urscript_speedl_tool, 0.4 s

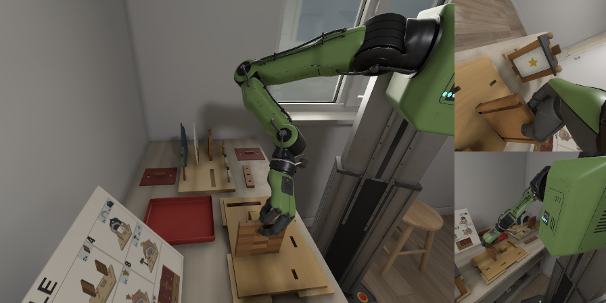R 106 406 344, -47 88 -7, 18 2 -98, 13, tips 16 31 124, 24 59 126, 7 58 125, -10 42 58. Base. Camera 536, 2 50 87, 100 -4 0

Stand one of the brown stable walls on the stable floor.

speedl(in_tool([0.005, -0.001, 0.000, -0.01, 0.00, 0.03]), a=5)
rq_move(255)
set_thumb([0.000, 0.000, 0.000])
set_index([0.000, 0.000, 0.000])
set_middle([0.000, 0.000, 0.000])
set_ring([0.000, 0.000, 0.000])
set_base([0.000, 0.000, 0.000])
